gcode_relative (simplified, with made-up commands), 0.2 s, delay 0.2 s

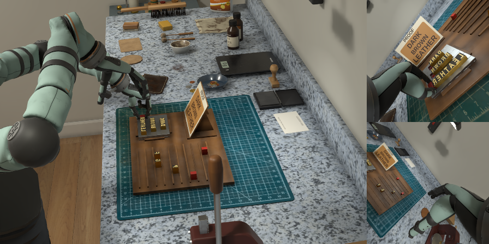R 419 -206 326, 0 0 -100, 100 0 0, 81, tips 13 -10 103, 18 89 104, 3 90 105. L 527 208 41, 1 3 -100, -99 15 -1, 4, tips 12 -28 104, 13 -51 105, 6 -37 53. Base. Camera 261 -1457 952, 20 85 -49, 96 -27 -6

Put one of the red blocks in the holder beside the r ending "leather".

T2 G91 G1 X0.1 Y0.3 Z0.0 A0.0 B0.0 C0.0 S4.7
T2 M100 (thumb) -1.3 7.7 2.0
T2 M100 (index) -1.5 -7.6 2.0
